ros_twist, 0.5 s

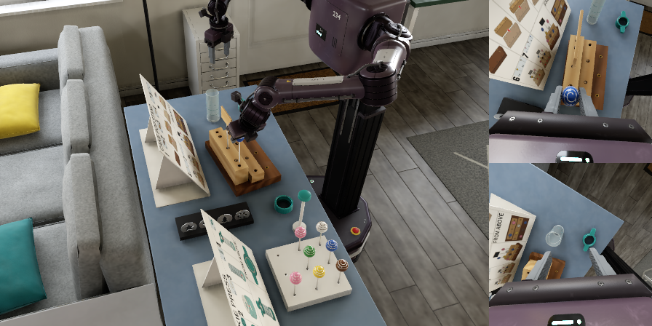R 407 -288 273, 0 0 -100, -93 -36 0, 70. L 544 117 236, 0 -49 -87, -100 -1 0, 30. Base. Camera 1083 1094 1257, -35 -61 -71, -87 49 2

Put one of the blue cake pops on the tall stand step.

right_twist: {linear: {x: 0.000, y: -0.001, z: 0.000}, angular: {x: 0.00, y: 0.00, z: 0.00}}
right_gripper: {position: 0.070}
left_twist: {linear: {x: -0.007, y: -0.053, z: 0.000}, angular: {x: -0.01, y: 0.00, z: -0.11}}
left_gripper: {position: 0.029}
cmd_vel: {linear: {x: 0.000, y: 0.000}, angular: {z: 0.000}}
